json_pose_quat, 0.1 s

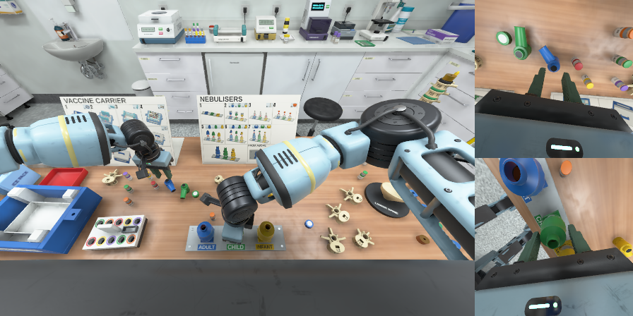R 309 5 83, -1 1 -100, 98 -19 -1, 54. L 507 284 80, 0 0 -100, 11 99 0, 33. Base. Head 0 50. Camera 168 0 593, 64 0 -77, 0 -100 0
{"right": {"position": [0.309, 0.005, 0.083], "rotation": [0.008, -0.772, -0.635, 0.000], "gripper": 0.054}, "left": {"position": [0.507, 0.284, 0.080], "rotation": [0.002, 0.056, 0.998, 0.000], "gripper": 0.033}, "base": [0.000, 0.000, 0.000], "head": [0.000, 0.879]}

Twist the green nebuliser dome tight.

{"right": {"rotation": [0.009, -0.766, -0.643, 0.000]}, "left": {"position": [0.506, 0.283, 0.080]}}
